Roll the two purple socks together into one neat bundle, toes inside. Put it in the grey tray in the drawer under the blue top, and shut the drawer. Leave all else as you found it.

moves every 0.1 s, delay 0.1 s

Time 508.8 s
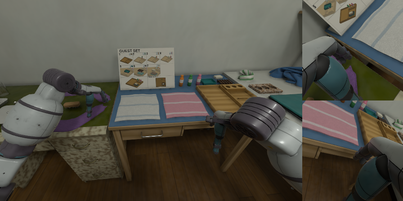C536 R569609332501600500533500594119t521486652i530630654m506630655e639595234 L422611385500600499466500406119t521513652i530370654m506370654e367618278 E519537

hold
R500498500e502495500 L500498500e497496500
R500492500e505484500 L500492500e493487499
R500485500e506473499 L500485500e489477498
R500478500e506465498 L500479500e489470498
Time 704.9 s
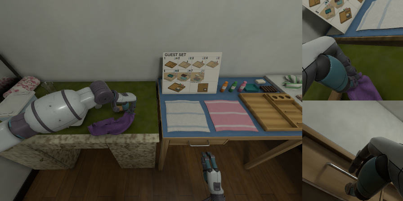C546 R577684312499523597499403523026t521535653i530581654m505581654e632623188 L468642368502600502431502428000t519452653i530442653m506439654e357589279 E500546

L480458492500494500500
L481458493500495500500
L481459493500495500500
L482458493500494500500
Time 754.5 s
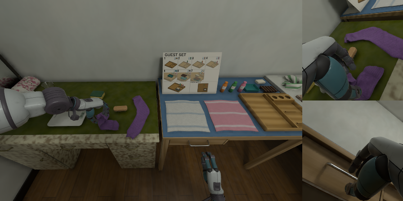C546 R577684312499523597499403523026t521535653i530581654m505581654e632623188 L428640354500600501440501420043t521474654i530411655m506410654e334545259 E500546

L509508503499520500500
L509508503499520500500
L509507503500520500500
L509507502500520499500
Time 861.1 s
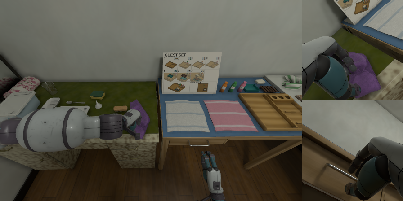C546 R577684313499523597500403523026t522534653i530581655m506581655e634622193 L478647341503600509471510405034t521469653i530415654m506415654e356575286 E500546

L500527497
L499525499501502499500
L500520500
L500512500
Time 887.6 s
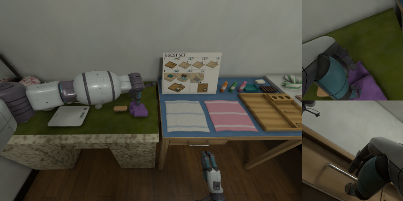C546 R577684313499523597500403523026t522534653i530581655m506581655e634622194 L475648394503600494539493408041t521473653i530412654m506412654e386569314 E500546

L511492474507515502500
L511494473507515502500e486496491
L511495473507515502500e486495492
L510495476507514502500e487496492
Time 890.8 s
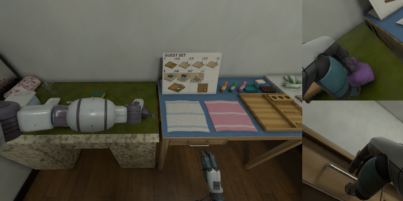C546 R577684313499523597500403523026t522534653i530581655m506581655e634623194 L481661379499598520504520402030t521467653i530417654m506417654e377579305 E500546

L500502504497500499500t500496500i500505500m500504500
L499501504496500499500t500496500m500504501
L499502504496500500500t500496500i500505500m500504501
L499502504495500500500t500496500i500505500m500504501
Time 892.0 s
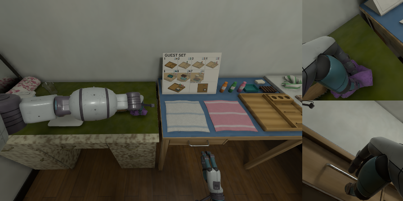C546 R577684314499522597500403522026t522534653i530581655m506581655e634623194 L481660384500600502504502400007t522459655i530432656m506432655e380575309 E500546

Lt501483496i499507497m500502499
Lt502474493i499511495m500504498
Lt502471490i499516493m501506497
Lt502472490
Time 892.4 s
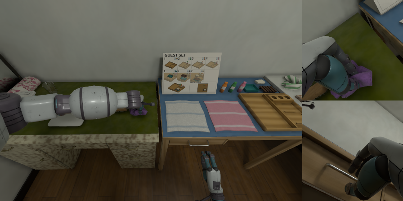C546 R577684313499523597500403523026t522534653i530581655m506581655e634623194 L481660383500600501504501400004t522458655i530433656m506434654e380574309 E500546

hold
Lm500506497
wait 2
L498490505494496499500
L496480510489492499500
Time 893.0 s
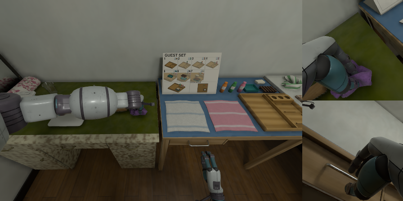C546 R577684313499523597500403523026t522534653i530581655m506581655e634623194 L481660383500600500504500400003t522456654i530433656m506434654e380574309 E500546

L495473517487491498500
L494476519487491498500
L493477525487490498500e514484514
L492484528486490498500e518487515
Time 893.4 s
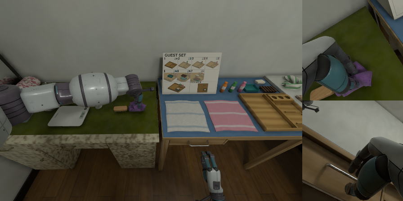C546 R577684313499523597500403523026t522534653i530581655m506581655e634623194 L479650389504598483516482403003t521456654i531433656m506434654e382569312 E500546

L491492531487490497500e520493514
L491501531487490497500
L490509531488490496500
L491515529489491496500
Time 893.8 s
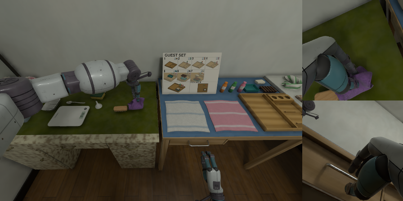C546 R577684313499523597500403523026t522534653i530581655m506581655e634622194 L476648400511593465528463411002t521456654i531433655m506434654e391566318 E500546

L491521524492491497500
L493523518495491498500
L496516510498494499500
L499506504500497500500
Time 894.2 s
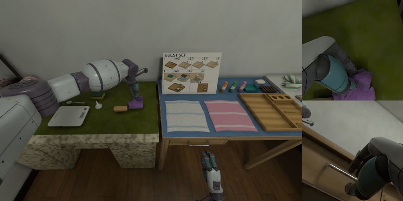C546 R577684313499523597500403523026t522534653i530581655m506581655e634622193 L474656409521588456537452421002t521456654i531433655m506434654e400571321 E500546

hold
hold
hold
hold
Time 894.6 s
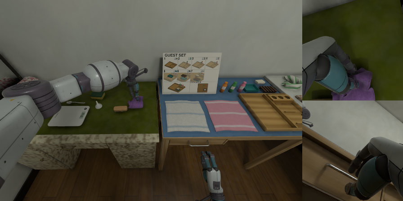C546 R577684313499523597500403523026t522534653i530581655m506581655e634622194 L473656410521588457538452421002t521456654i531433655m506434654e402572322 E500546

L500501498503500502500t503477492i499513494m500504498
L499500497506500504500t502491496i499501497m500495499e491494497
L499500498508500504500t501506499i499483501m500486500
L499499501509500504500t501513499i499484499m500485500
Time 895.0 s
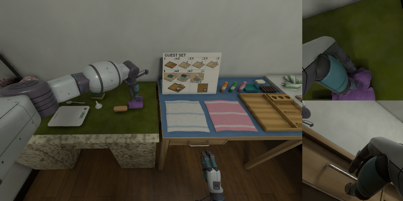C546 R577684313499523597500403523026t522534653i530581655m506581655e634623194 L473657409518591462540458418005t521455653i530431655m506430654e400571321 E500546

L500501501508501504500t501515500i500485500m500486501
L500500502508500504500i500494499m500493501
L499501502508500504500t500503500i500498500m500498500
L499500502509500504500i500501500
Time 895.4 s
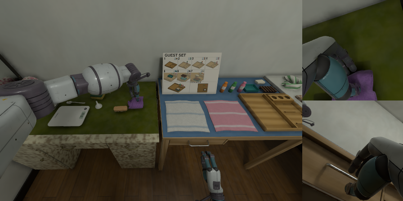C546 R577684313499523597500403523026t522534653i530581655m506581655e634623194 L473657410513595473542470414034t522469653i530415655m506415655e397570320 E500546

L499500502509500504500
L499500501509500504500
L500501501508500504500e498497500
L500498501507500504500t500502500i500497500m500498500
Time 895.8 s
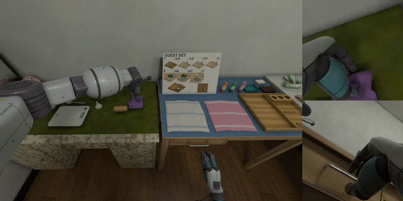C546 R577684313499523597500403523026t522534653i530581655m506581655e634623194 L472657411507599485543484411033t522469653i530416655m506415654e396570319 E500546

L500488502505500503500t500506500i500494500m500494500
L499479500503501501500t500510500i500491500m500491500
L499474494502503501500t500511500i500490500m500489500
L499476484504506501500t500511500i500489500m500489500
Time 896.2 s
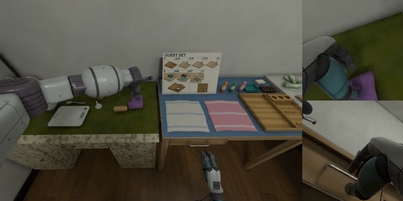C546 R577684313499523597500403523026t522534653i530581655m506581655e634623194 L472651412504600492543491410047t522476653i530409655m506408654e394568319 E500546

L499483471506510502500t500510500i500490500m500490500e472489487
L499490461508514503500e466491482
L499494456509515503500e466494480
L500496458509514503500t500501500e469498480
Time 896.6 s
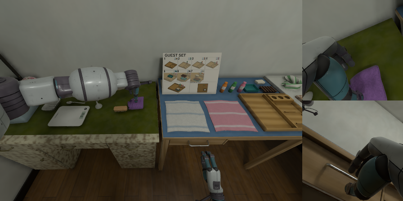C546 R577684313499523597500403523026t522534653i530581655m506581655e634623194 L471645400500600502528502404069t521487653i530397655m506397654e384564315 E500546

L500497473506509502500
hold
L501501500499501500500
hold
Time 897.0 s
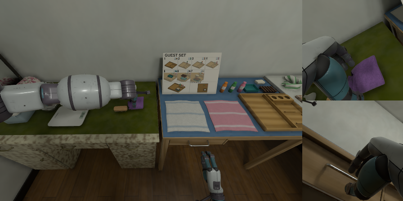C546 R577684313499523597500403523026t522534653i530581655m506581655e634622194 L471643392498600510518510402070t521487653i530397655m506397654e375563309 E500546

hold
hold
hold
L500500500
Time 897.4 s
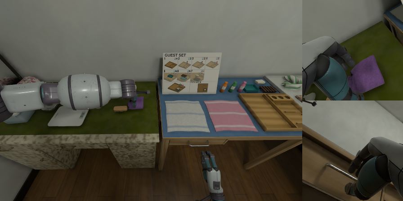C546 R577684313499523597500403523026t522534653i530581655m506581655e634622194 L471644392498600509518509402070t521487653i530397655m506397654e375563309 E500546

R497498504 L500501502t500503500i500497500m500497500
R492493510 L501502505500501500500t500506500i500493500m500493500
R490490516 L501504507499501500500t500510500i500490500m500490500
R490491518 L502504507499502499500t500510500i500491500m500491500
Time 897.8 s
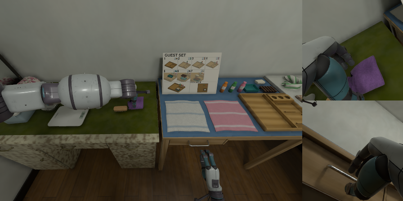C546 R575682316499523597500403522026t522534653i530581655m506581655e634623194 L471644393498600509517509402078t521491653i530392655m506392654e376563309 E500546

R493494519 L502504507
R496497518 L502504507499502500500t500503500
R499499516 L502504507
R500500513 L502504508499501500500
